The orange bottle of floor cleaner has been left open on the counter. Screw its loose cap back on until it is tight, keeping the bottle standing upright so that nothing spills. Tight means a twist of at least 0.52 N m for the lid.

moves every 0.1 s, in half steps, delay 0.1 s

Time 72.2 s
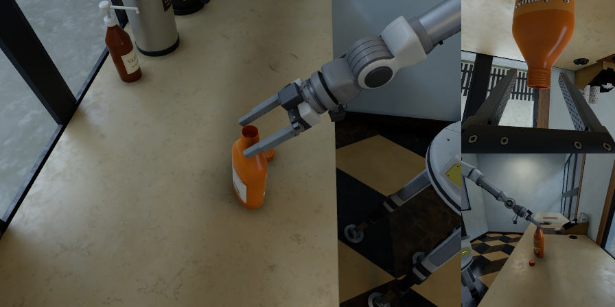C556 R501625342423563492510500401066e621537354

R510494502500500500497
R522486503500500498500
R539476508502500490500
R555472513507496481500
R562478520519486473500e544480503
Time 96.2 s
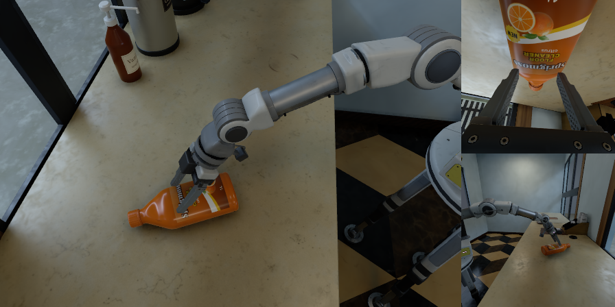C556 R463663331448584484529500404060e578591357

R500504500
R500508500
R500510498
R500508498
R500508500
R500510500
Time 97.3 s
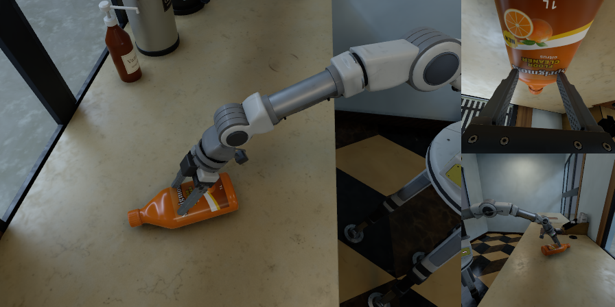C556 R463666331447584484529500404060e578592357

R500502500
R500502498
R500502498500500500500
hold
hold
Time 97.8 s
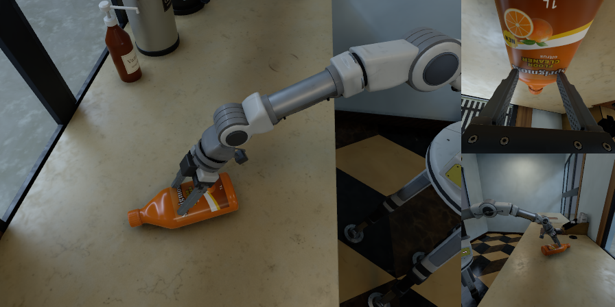C556 R463666331447584484529500404060e578592357

hold
R500506498
R502508498
R506510499
R512512502
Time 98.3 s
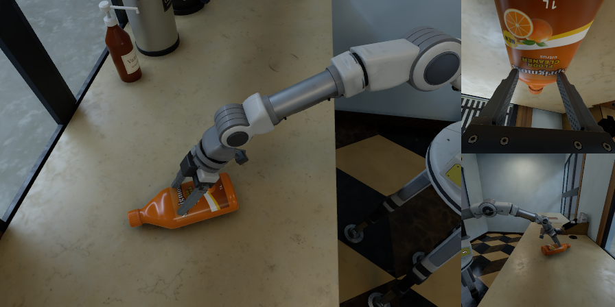C556 R463666331447583484529500404060e578591357

R524512504
R533510507
R543510511
R550510516
R558510517
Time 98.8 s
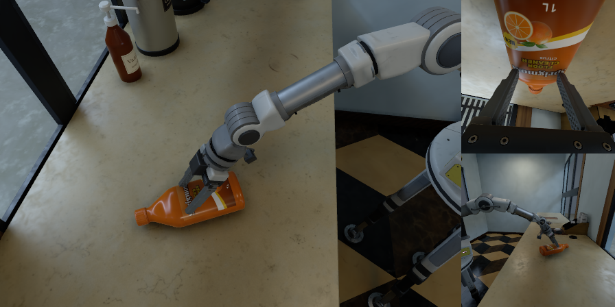C556 R469666332446583484529500404060e581583360

R560510518
R562510520
R562510520
R558510519
R554510519
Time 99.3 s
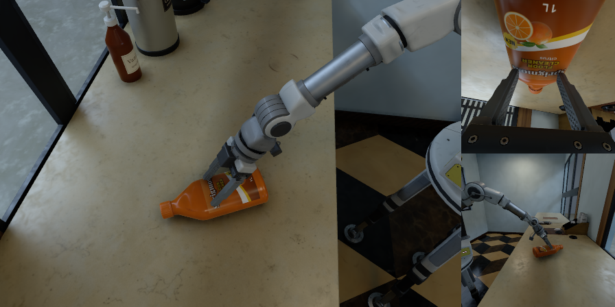C556 R483666336446583484529500404060e588569364

R548510516
R539510512
R527510508
R519510507
hold
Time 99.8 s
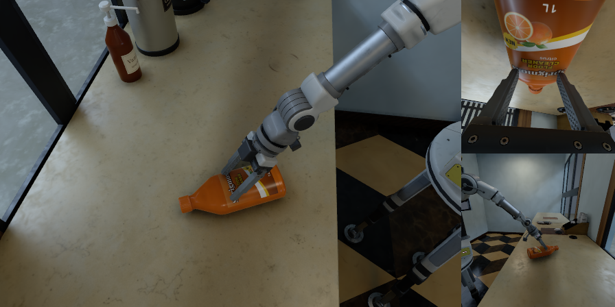C556 R493666339446583484529500404060e593562366

R508508503
R506502503
R500494502501500496508
R485482496
R465472490500500498500
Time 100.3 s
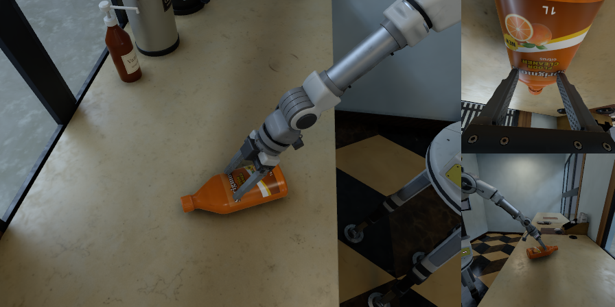C556 R494666340448584484529500404062e594561367

R444476483501500496500
R430488479501500494500
R423500476
R425510476501500496500
R436520480
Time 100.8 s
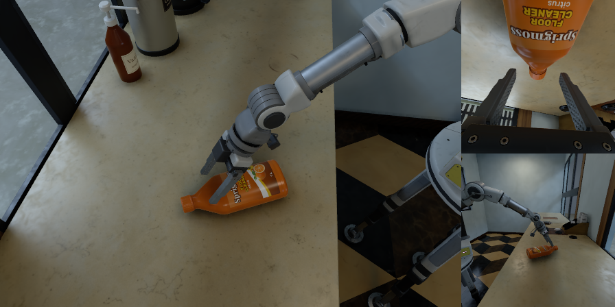C556 R479661335451586484529499404068e586572363

R450522484502500498500
R467518493
R480514497500500500500
R492506499
hold
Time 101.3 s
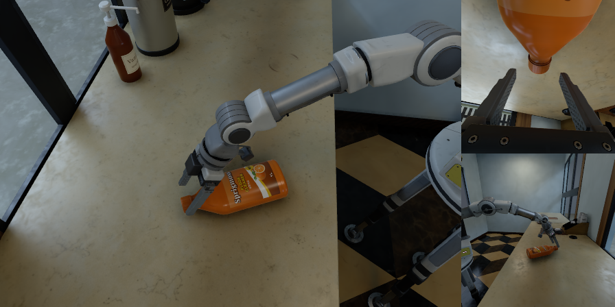C556 R467667332453587485529499404068e578590357

hold
hold
R498506500500500500496
R494514499
R492526497
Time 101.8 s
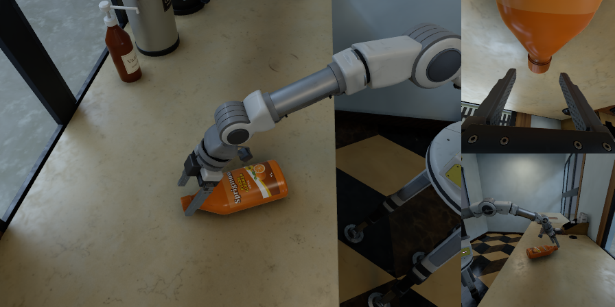C556 R467667331453587485529499404064e578590357

R490536496
R492542499502500502500
R494540499502500502496
R496528499
R498520500500500500496
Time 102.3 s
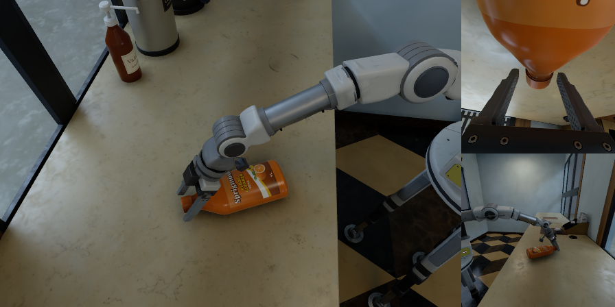C556 R465676331452587485529500404060e576598356

hold
hold
R500500500500500500496
hold
R500500500500500500496
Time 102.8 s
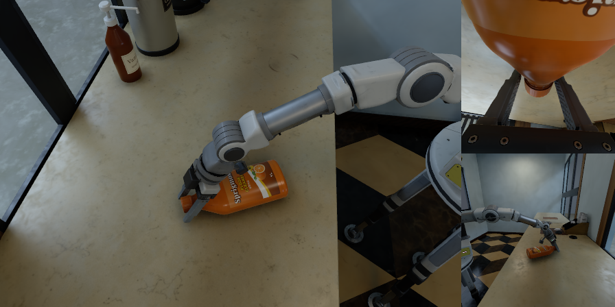C556 R465679330452587485529500404052e576600355

hold
R500500500500500500496
hold
R500500500500500500496
hold
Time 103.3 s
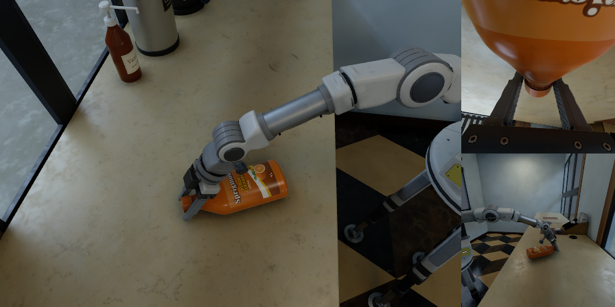C556 R465679330452587485530500404044e576600355

R500500500500500500496
hold
R500500500500500500496
hold
R500500500500500500505
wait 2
R500496500500502502500
R500492500
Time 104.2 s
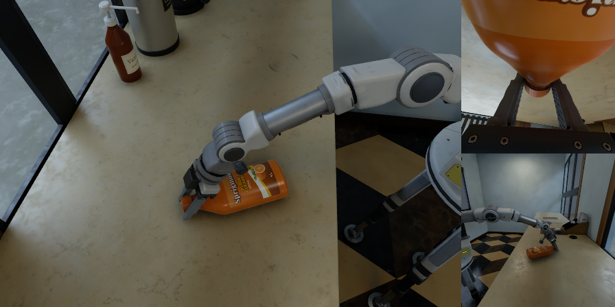C556 R465679330452587485529500404039e576600355

R500484500
R500474500
R500464500
R502460502500500500500
R502454500500500502500
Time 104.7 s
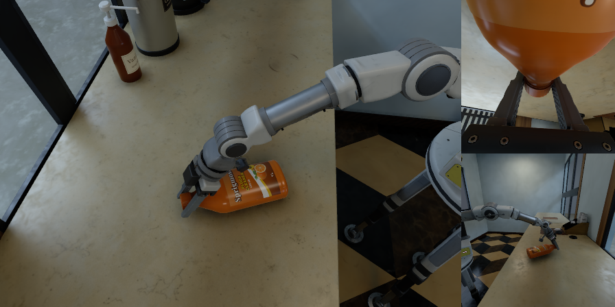C556 R465673330451586485529500404039e577596356

R504448501
R504444501500500500500
R504440503500500500500
R504442503500500500500
R504444501
